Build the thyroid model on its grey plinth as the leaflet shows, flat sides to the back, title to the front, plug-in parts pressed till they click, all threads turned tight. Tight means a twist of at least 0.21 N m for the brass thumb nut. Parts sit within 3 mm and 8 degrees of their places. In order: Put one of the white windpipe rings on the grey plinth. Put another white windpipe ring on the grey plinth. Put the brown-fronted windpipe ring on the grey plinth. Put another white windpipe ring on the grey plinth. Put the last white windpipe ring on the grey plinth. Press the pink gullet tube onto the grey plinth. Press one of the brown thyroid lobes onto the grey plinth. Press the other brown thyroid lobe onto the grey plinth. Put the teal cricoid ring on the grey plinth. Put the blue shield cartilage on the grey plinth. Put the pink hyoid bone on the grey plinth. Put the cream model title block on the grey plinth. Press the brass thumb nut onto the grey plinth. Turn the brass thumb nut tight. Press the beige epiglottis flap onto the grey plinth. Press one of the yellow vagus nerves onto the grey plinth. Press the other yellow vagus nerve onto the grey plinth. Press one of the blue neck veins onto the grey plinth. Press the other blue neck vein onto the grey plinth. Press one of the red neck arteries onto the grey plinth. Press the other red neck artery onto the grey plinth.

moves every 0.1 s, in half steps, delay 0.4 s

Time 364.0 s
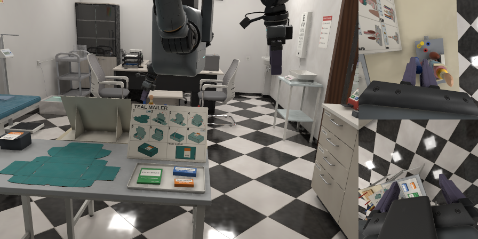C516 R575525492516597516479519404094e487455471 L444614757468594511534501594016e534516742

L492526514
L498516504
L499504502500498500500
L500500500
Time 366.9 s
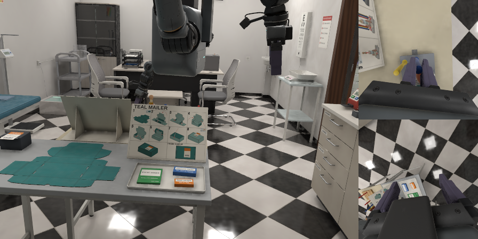C516 R575525492516597516479519404094e487455471 L431630773467594511532500595016e515531738

hold
hold
hold
hold
hold
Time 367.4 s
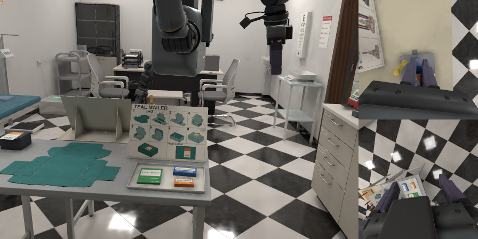C516 R575525492516597516479519404094e487455471 L431630773467594511532500595016e515531738

L501498498
L505482498
L511460496
L518436495500502500500
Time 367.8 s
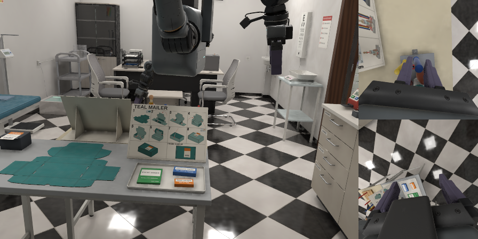C516 R575525492516597516479519404094e487455471 L432630772467594511532500595029e515530739

L528420486498504499500
L549426465498506499500
L568444443501508498500
L579470426501508498500
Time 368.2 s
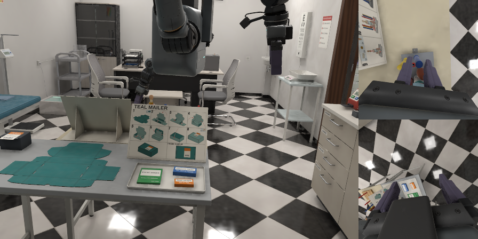C516 R575525492516597516479519404094e487455471 L433623772467594512532500595029e518528740

L584490420498510499500
L590502422497512501500
L595506431498510499500
L603506446498510499500
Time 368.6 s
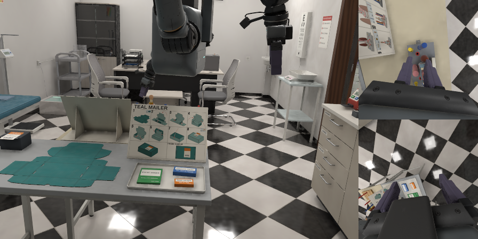C516 R575525492516597516479519404094e487455471 L445609762468594514537499593029e532516742

L609506462500512500500
L616508480500510500500
L615508493497510501500
L611508502497508501500
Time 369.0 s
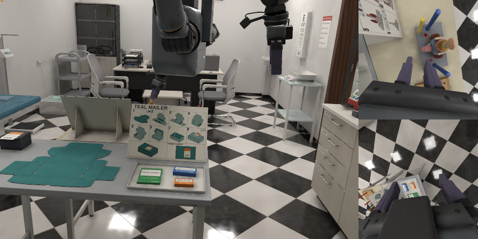C516 R575525492516597516479519404094e487455471 L466609746470594516545499590029e547503741

L603510505500506500500
L585516506500506500500
L565522503500504500500
L536528503
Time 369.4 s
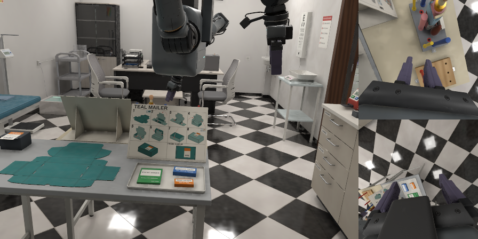C516 R575525492516597516479519404094e487455471 L491610742471594518552500585029e559489735

L513528501
L502518501
hold
L500500500
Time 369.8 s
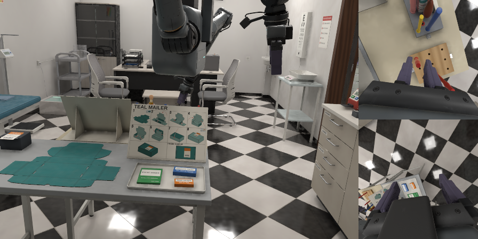C516 R575525492516597516479519404094e487455471 L508614743472594519555500583029e563481731

hold
L498502499
L500514500
L500526500
L498536499
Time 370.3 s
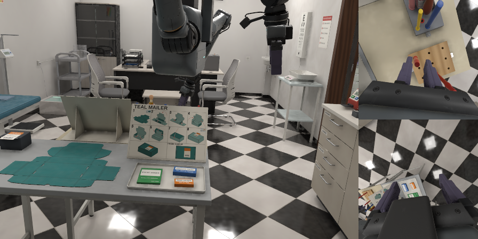C516 R575525492516597516479519404094e487455471 L509618743471594519555500583029e562484733

L500538500500502500500
L500532500
L500522500500500500472
L500510500
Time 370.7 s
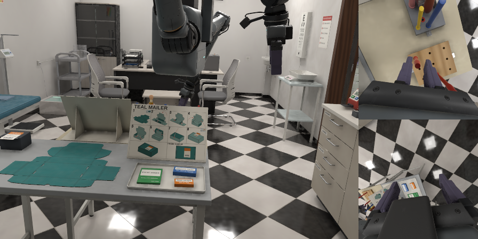C516 R575525492516597516479519404094e487455471 L509621743471594519555500584029e561486734

hold
hold
hold
hold
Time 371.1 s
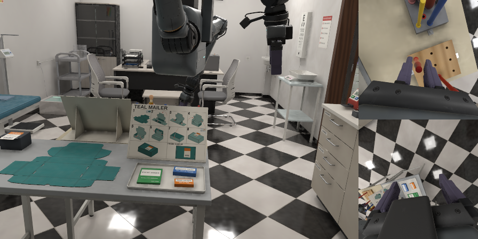C516 R575525492516597516479519404094e487455471 L508628743472594519555500583029e558492736

L500498500
L500488500
L500476500
L501470503
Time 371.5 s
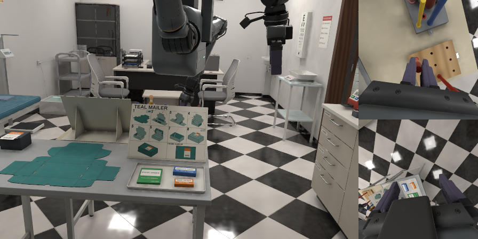C516 R575525492516597516479519404094e487455471 L508628743472594519555500583015e557492737

L497468501
L485460495500502500500
L468454488
L436464478498504499500
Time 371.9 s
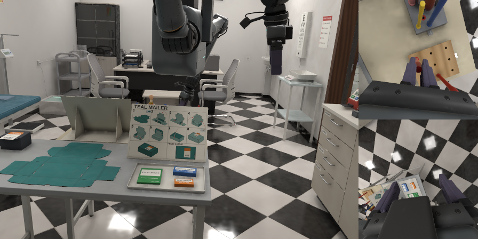C516 R575525492516597516479519404094e487455471 L508624743471594519555500583015e559490736

L405480468498508499500
L389490463500510500500
L388494467500510500500
L386496481500510500500
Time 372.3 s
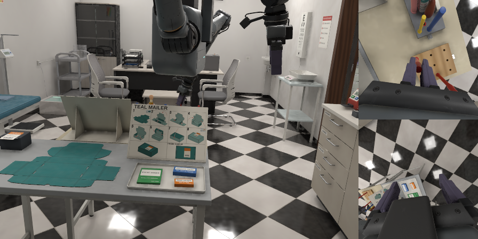C516 R575525492516597516479519404094e487455471 L503615741472594519557500582015e561484733

L383496502500512500500
L390496529500512500500
L400496556500512500500
L416496579500512500500
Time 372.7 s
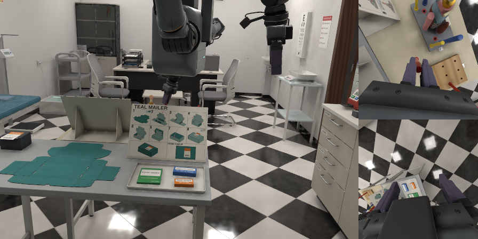C516 R575525492516597516479519404094e487455471 L479613734473594521562501578015e554496738

L428496591503510499500
L440500594502508501500
L447502588502508501500
L456508574502506501500
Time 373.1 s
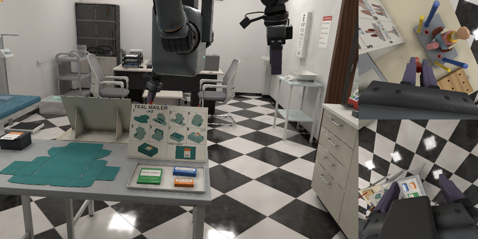C516 R575525492516597516479519404094e487455471 L456612743475594523569501572015e539511742

L466518557500504500500
L483524534
L495526511
L502518501502500501500
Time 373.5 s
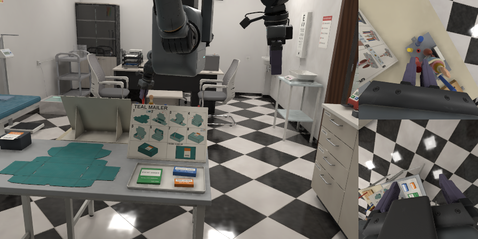C516 R575525492516597516479519404094e487455471 L443613763477594525574500567015e528519742

hold
hold
hold
L500510500
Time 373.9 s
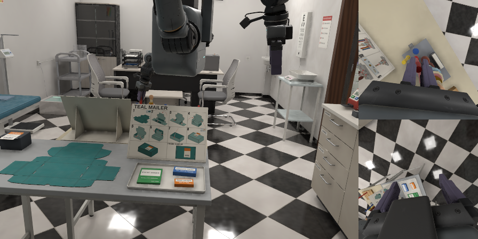C516 R575525492516597516479519404094e487455471 L439618769478594525575500566015e522523741

L500520500
L500524500
L500524500
L500522500
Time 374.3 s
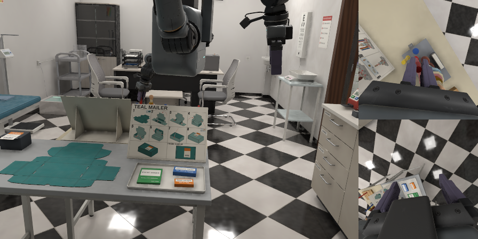C516 R575525492516597516479519404094e487455471 L439618769477594525575500566015e522523741

L501518498
L501510498
L500504500
hold
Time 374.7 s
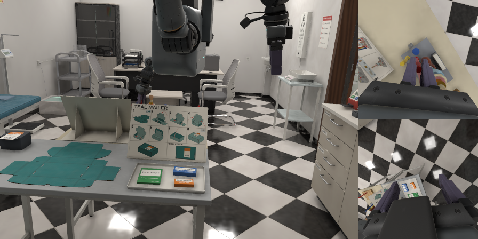C516 R575525492516597516479519404094e487455471 L439623769477594525575500566015e521525741

hold
L500508500
L500518500
L499524502
L499522502
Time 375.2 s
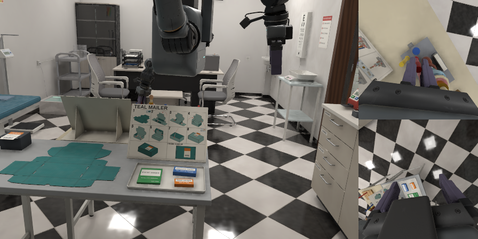C516 R575525492516597516479519404094e487455471 L439625769477594525575500566015e520526740

L499520502
L502518501
L503508499
L503498499
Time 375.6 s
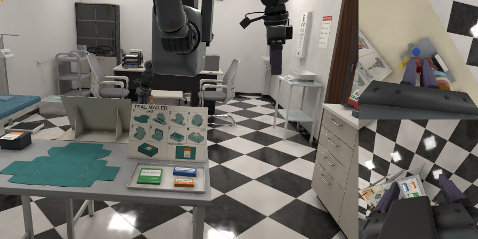C516 R575525492516597516479519404094e487455471 L439628769477594525575500566015e520527740

L503496499
L500494500
hold
hold
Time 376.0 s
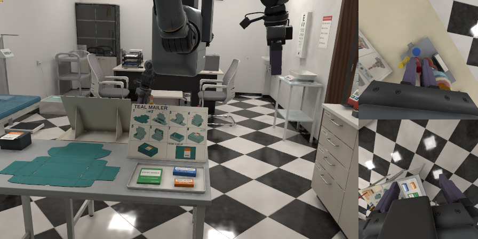C516 R575525492516597516479519404094e487455471 L439628769477594525575500566015e520527740

L498494499500500500510
L500494500500500500503
L501492498
L504474495
L510456492498498499500
L517436486499494497500
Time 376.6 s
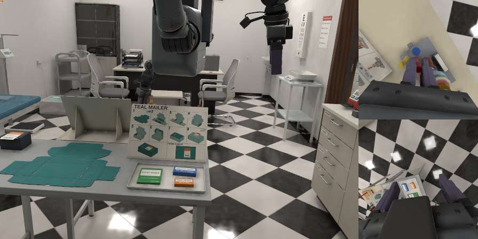C516 R575525492516597516479519404094e487455471 L439628769477594526575500566015e520527740

L530420478499490497500
L557428466498484499500
L588450456499480497500
L604476450499476497500
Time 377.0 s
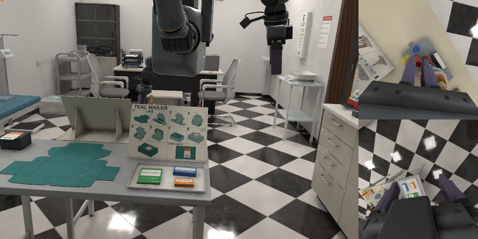C516 R575525492516597516479519404094e487455471 L441620767477594525574501567018e522524741

L608494450496474498504
L613504454496472498500
L614508461498470499507
L616510471498470499500
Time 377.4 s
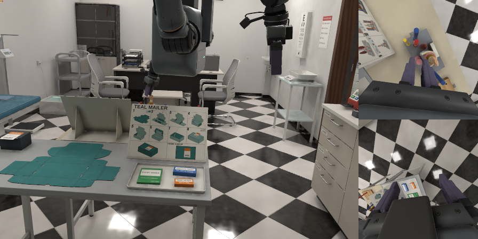C516 R575525492516597516479519404094e487455471 L455606759475594522565500576018e537511742

L617510483498470499509
L618508496500470500500
L619508508499472502500
L616508520499472502500
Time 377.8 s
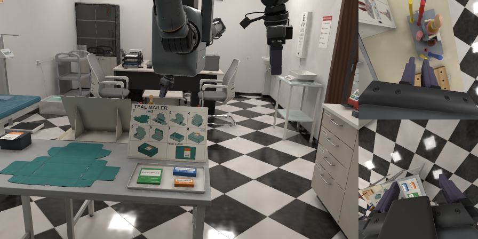C516 R575525492516597516479519404094e487455471 L480607750472595515547500588022e555496738

L614508529501474503500
L611510532501478503500
L602512531499480502500
L585518525500486500500e507506499
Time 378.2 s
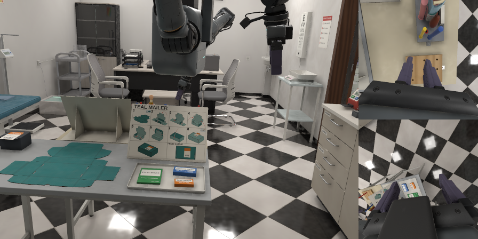C516 R575525492516597516479519404094e487455471 L506609749469595508526500596027e566481730

L563524520502490501500e507516503
L534528511
L514528504500498500500
L502518501
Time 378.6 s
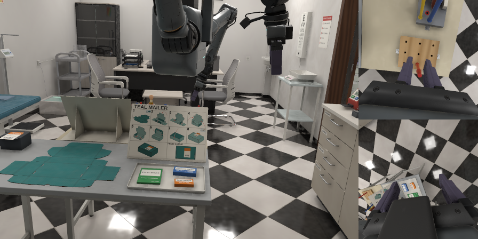C516 R575525492516597516479519404094e487455471 L530611756467594503510500600027e569476726

hold
hold
hold
L501514498
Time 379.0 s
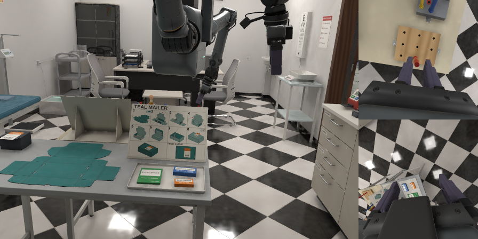C516 R575525492516597516479519404094e487455471 L536617758466594502506500600027e569480728

L501530498
L499538497
L498538499
L500532500
L499522502500500500473
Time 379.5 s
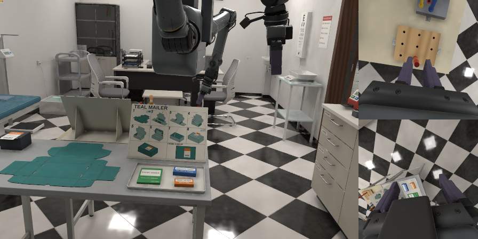C516 R575525492516597516479519404094e487455471 L537618758466594502506500600027e568482729

L500510500
hold
hold
hold
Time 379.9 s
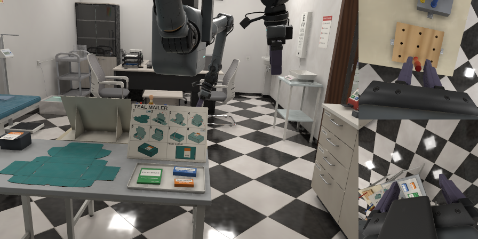C516 R575525492516597516479519404094e487455471 L536626758466594502506500600027e565488732

hold
L500498500
L500488500
L500476500
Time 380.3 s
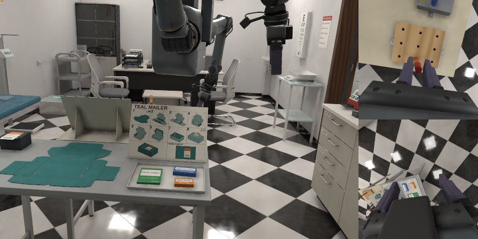C516 R575525492516597516479519404094e487455471 L536628758466594502506500600025e565490733

L502470501
L500466500e516472483
L488454501e518466480
L474440504e515456476
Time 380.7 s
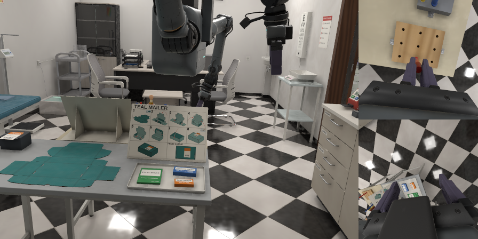C516 R575525492516597516479519404094e487455471 L536627758466594502506500600015e565489732

L454426505
L435416508
L423412509
L419412510
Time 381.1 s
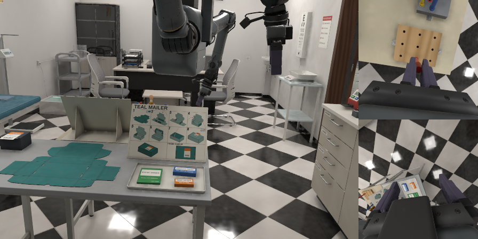C516 R575525492516597516479519404094e487455471 L535618758466594502506500600015e569482729

L419412510e499466482
L419412510
L417414509
L414416510
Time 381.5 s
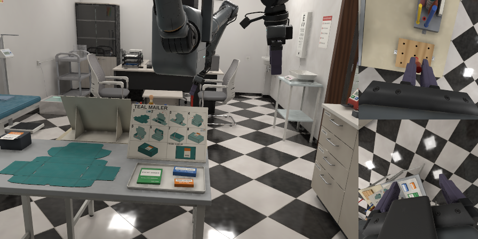C516 R575525492516597516479519404094e487455471 L522600760466594502506500600015e569471723

L412422511
L407434513
L400468512499500502500e460522535
L403508511
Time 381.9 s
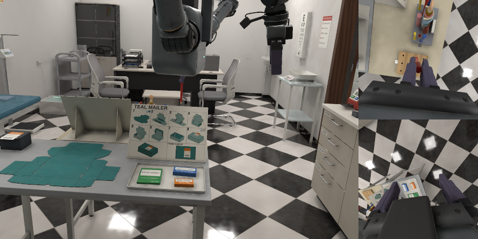C516 R575525492516597516479519404094e487455471 L504581762466594502506500600015e568463720

L431560506
L463600503
L482618501
L495618502
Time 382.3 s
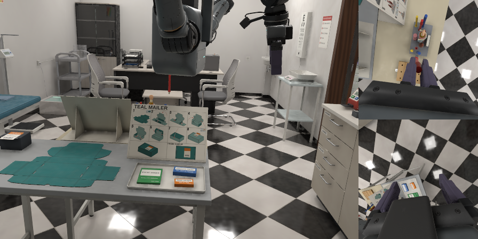C516 R575525492516597516479519404094e487455471 L483567765466594502506500600015e560463724

L502616501
L503608499
L501592498
L503574499
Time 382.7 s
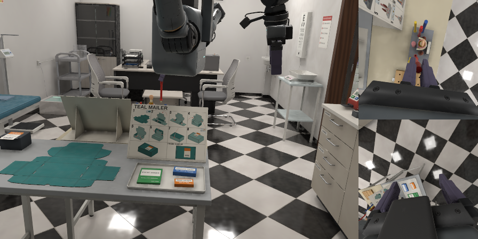C516 R575525492516597516479519404094e487455471 L472586766466594501506501600015e551478735

L502552501
L502534501
L502516501
hold
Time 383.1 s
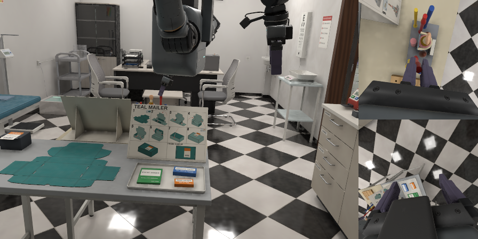C516 R575525492516597516479519404094e487455471 L472610766466594501506501600015e546493740

hold
L500510500
L500520500501500498500
L500524500
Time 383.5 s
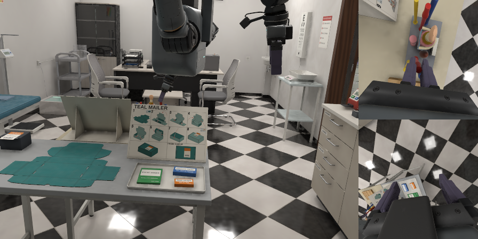C516 R575525492516597516479519404094e487455471 L473618766466594502506500600015e545499741

L499522502
L500522500
L500520500
L500512500
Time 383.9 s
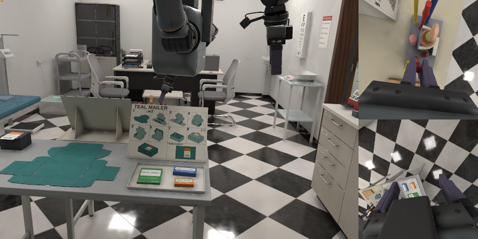C516 R575525492516597516479519404094e487455471 L473619766466594502506500600015e544501741

L500502500
hold
hold
L500510500
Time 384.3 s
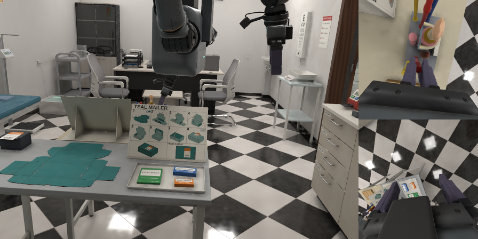C516 R575525492516597516479519404094e487455471 L472625766466594502506500600015e543505742

L500520500
L498524499
L498522499
L498522499
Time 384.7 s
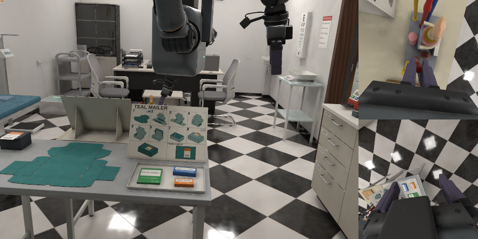C516 R575525492516597516479519404094e487455471 L472626766466594502506500600015e543506742

L498520499
L501510498
L501498498
L500496500
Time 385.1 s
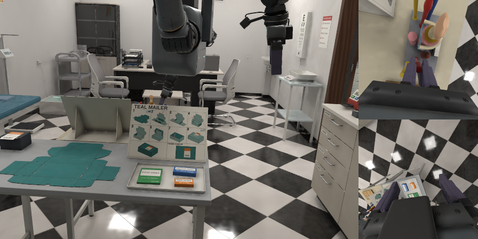C516 R575525492517597516479519404094e487455471 L472628766466594502506500600015e543508742

hold
hold
hold
L500496500498500499510
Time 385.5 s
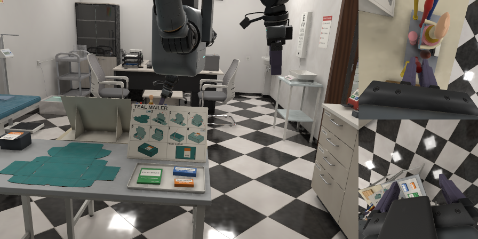C516 R575525492516597516479519404094e487455471 L472628766466594502506500600015e543507742

hold
hold
hold
L502496501500500500500
L502480501
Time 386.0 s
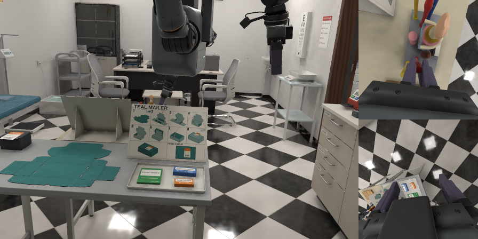C516 R575525492516597516479519404094e487455471 L472628766467594502506500600015e543508742

L502458501
L502436501500500491500
L503422499500500480526
L504424500499500473500
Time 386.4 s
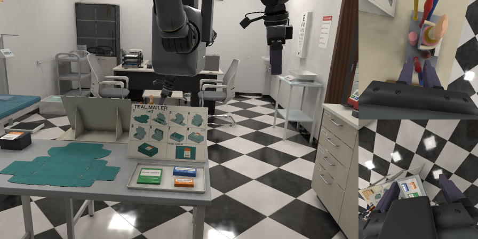C516 R575525492516597516479519404094e487455471 L472626766467594502506500600025e543507742

L506436501498500471540e497516503
L506452501497500477540e494530504
L503466497498500486540e495520502
L503484499499500493539e497512503
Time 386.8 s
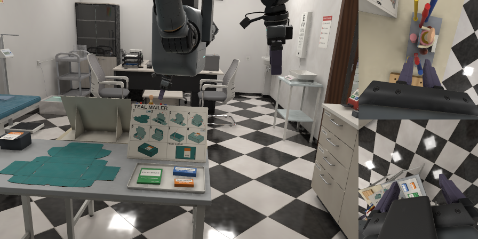C516 R575525492516597516479519404094e487455471 L473611766476597502506499600025e545499741

hold
hold
hold
hold
